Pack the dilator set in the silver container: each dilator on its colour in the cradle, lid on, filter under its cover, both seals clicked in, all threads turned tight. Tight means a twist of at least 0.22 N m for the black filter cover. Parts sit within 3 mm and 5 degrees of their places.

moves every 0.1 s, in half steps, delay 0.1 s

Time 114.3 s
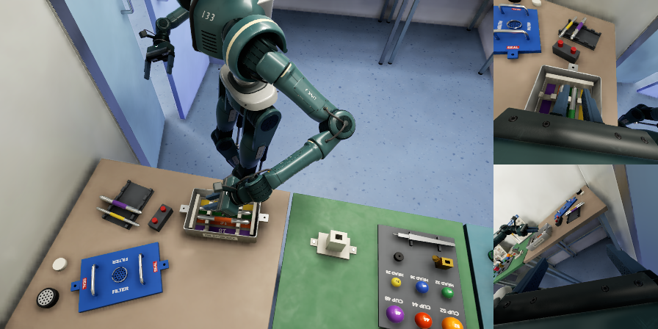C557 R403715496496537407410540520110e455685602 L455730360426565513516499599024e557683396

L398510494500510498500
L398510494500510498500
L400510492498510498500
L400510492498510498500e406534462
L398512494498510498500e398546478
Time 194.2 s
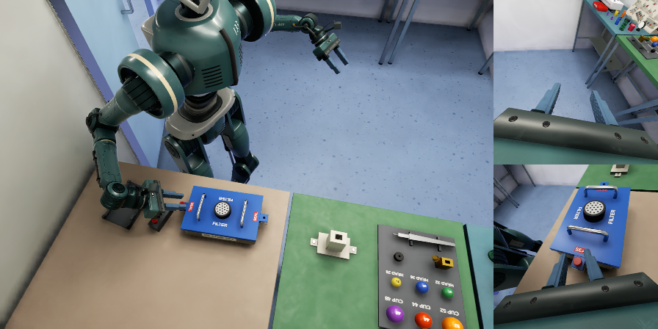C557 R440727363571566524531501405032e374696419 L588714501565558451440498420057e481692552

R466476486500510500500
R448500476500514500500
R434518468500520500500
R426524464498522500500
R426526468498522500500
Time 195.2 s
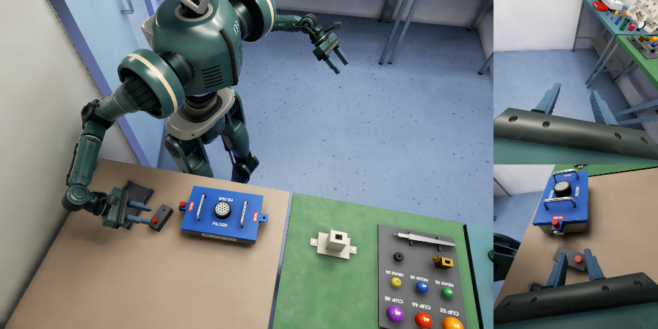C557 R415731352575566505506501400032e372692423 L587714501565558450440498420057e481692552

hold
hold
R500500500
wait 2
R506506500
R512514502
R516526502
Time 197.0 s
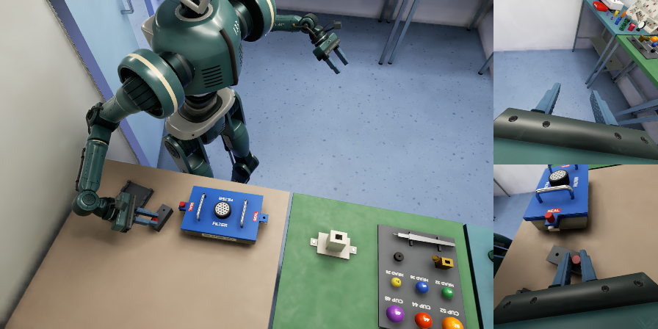C557 R418740352575565505507501400015e375696423 L587714501565558450440498420057e481692552

hold
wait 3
R500486500
R500470500
R502444500e490490500
R510420500e486486498
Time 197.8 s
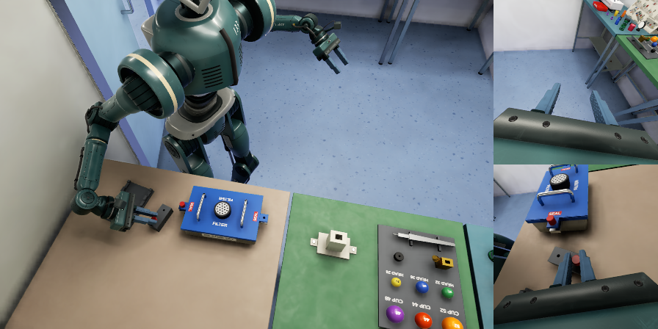C557 R418735352575566505506501400015e373694424 L587714501565558451440498420057e481692552

R530412500500498500500e484486490
R554418502500494500500e486492478
R580442502502492498500
R598468500502492498500
R606484500500490500500
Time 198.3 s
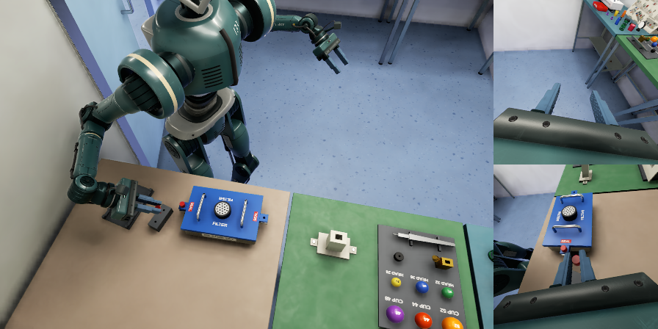C557 R432716352575566509511501401015e371694416 L587714501565558451440499420057e481692552

R608490500498490500500
R608494500498492498500
R608496500500492498500
R608496498500490500500e536532412
R608496498500490500500
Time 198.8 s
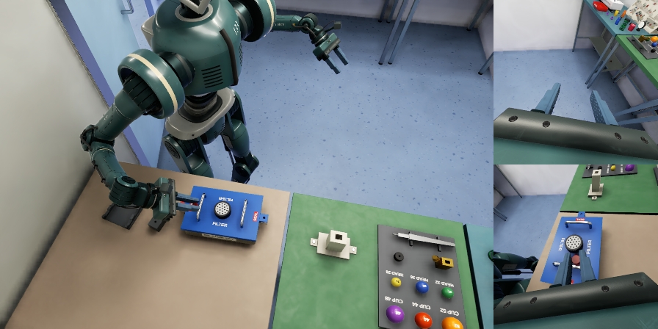C557 R462714352574566515520501402015e376701395 L587714501565558451440498420057e481692552

R608498498498492500500
R606504500498492500500
R604514498500492500500
R602526498500492500500
R594536498500494500500
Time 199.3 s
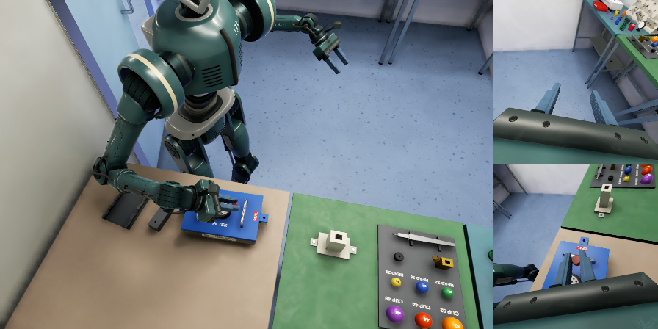C557 R491715352572566521528501404015e393707373 L587714501565558451440499420057e481692552

R580542498500494500500
R556534500
R534524500
R516514500
hold
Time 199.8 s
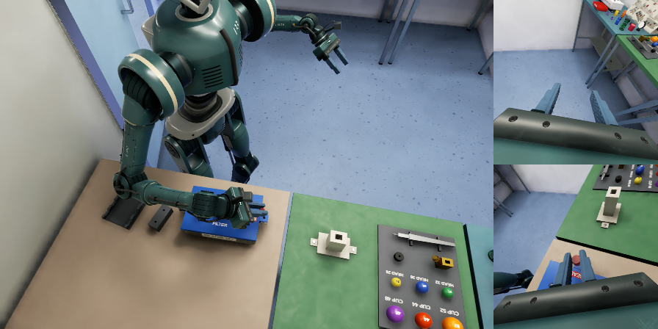C557 R507723352571566524531501405015e404711370 L587714501565558451440499420057e481692552

hold
hold
hold
R502510498500498500500
R502518498
R502518500
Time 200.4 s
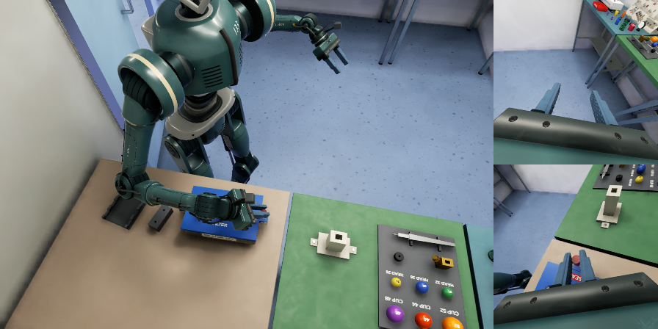C557 R507726352571566525532501405015e404711370 L587714501565558451440498420057e481692552

R500516500
R500510500
hold
hold
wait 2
R500510500
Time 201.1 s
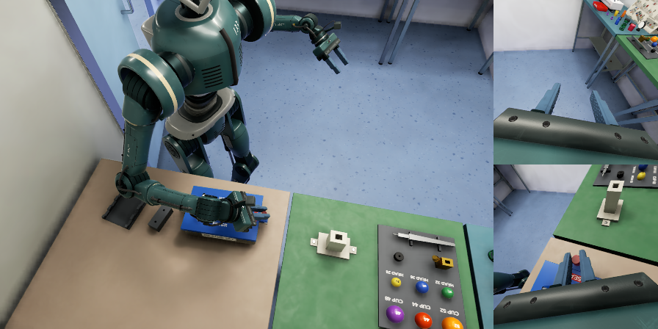C557 R507728352571566525532501405015e404712371 L587714501565558450440498420057e481692552

R500518500
R500524500
R498530498
R500530498
R500532498500500502500
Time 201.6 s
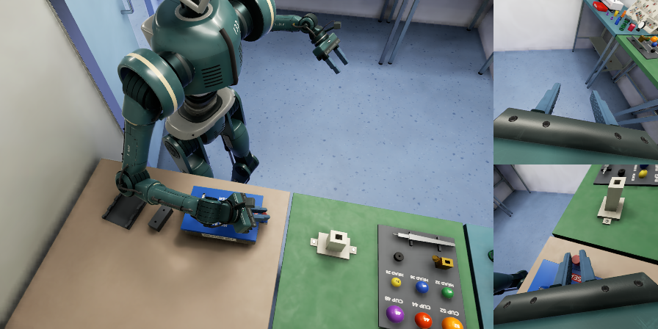C557 R508731353572565525532500405015e404712373 L587714501565558450440498420057e481692552

R502532498
hold
hold
hold
R502524498
R502524498
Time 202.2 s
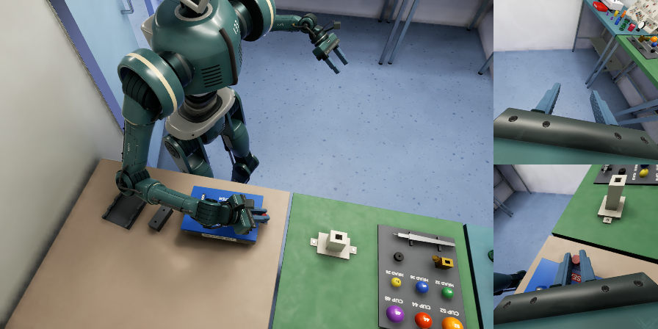C557 R508732353572564525533500405015e404712373 L587714501565558450440498420057e481692552

R502524498
hold
hold
R502524498
R502528498
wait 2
R502520500
R500512500
R500506500
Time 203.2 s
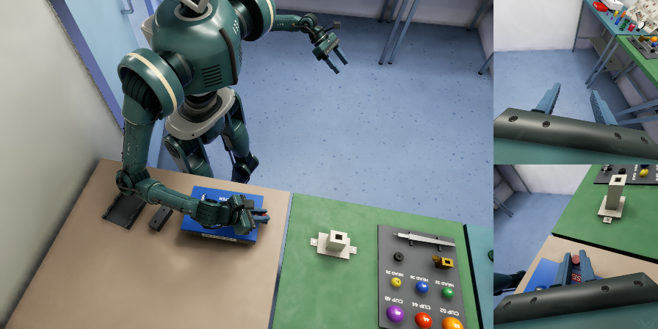C557 R508733353572564525533500405015e404712373 L587714501565558450440498420057e481692552

R500498500
hold
hold
hold
R498496500500500500515
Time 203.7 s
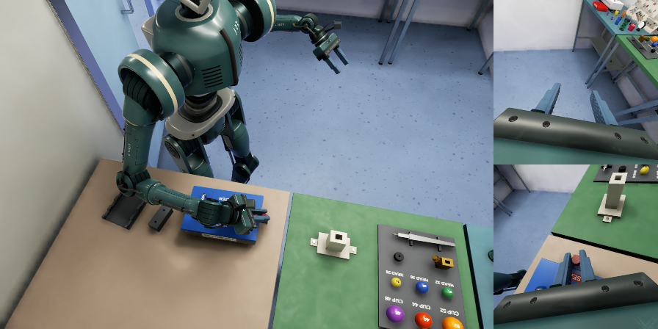C557 R508733353571565525532501405015e404712373 L588714501565558451440499420057e481692552

hold
R498498500
hold
hold
hold
R500488500
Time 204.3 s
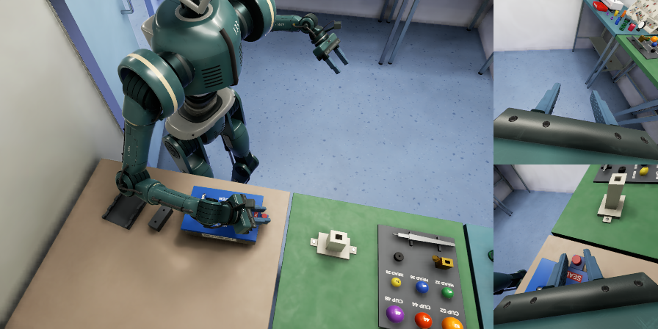C557 R508732352571565525532501405030e404712373 L588714501565558450440499420057e481692552

R498470500500500500530
R488444496
R474426490
R458424486
R446434482
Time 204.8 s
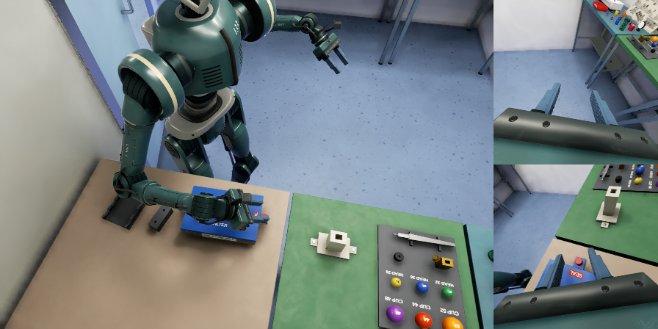C557 R503719351571565525532500405055e401709368 L588714501565558450440498420057e481692552

R456454486
R472472490
R488488494
hold
R500500500
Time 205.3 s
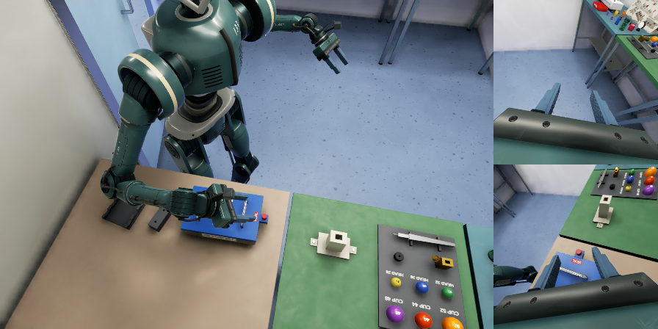C557 R495710348571566525532501405060e396706366 L588714501565558450440498420057e481692552

hold
hold
hold
hold
hold
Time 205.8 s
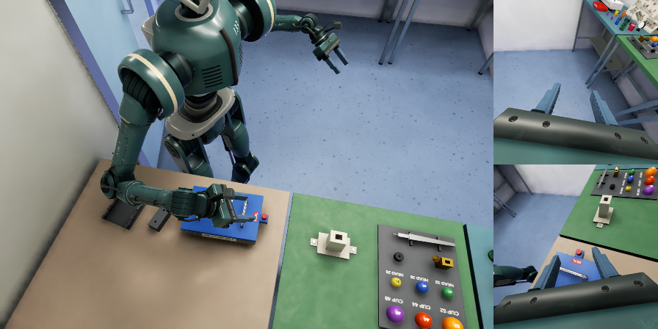C557 R495710348571566525532501405060e396705366 L587714501565558450440498420057e481692552

hold
hold
hold
hold
hold
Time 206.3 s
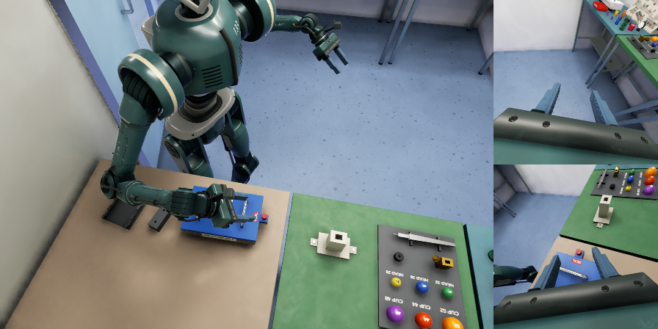C557 R495710348571566525532501405060e396705366 L587714501565558450440498420057e481692552

done
